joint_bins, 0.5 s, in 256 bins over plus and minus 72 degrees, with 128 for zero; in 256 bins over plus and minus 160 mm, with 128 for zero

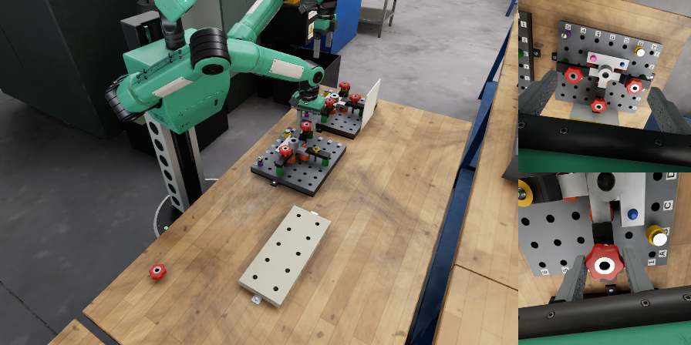R joints 124 -15 -121 79 -45 63 151, 503 194 110, 0 0 -100, -98 -21 0, 44. L joints 12 115 10 117 122 -97 39, 386 453 285, 0 -1 -100, -18 98 0, 110. Torso joints 567. Base. Camera 1070 -683 824, -50 54 -67, 75 66 -4

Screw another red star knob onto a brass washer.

118 133 140 128 111 138 52 127 128 128 128 128 128 128 128 255 128 128 128 128
